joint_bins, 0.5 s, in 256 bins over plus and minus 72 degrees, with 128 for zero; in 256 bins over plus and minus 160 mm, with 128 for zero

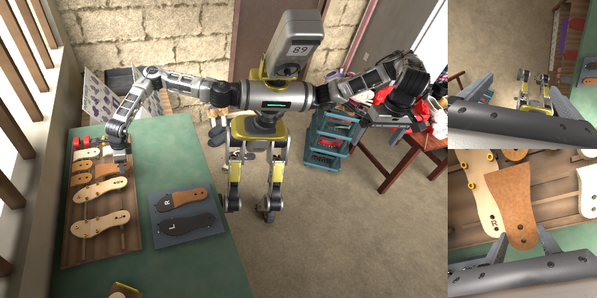R joints 84 112 -97 93 -93 75 57, 219 -635 871, 2 -9 -100, -97 -25 0, 57. L joints 154 33 -130 80 138 -103 33, 412 231 1230, 0 0 -100, 0 -100 0, 110. Torso joints 378. Base. Camera 983 -289 1787, -69 7 -72, 4 100 6

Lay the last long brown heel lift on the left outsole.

126 110 135 144 123 135 162 118 128 128 128 128 128 128 128 255 128 128 128 128
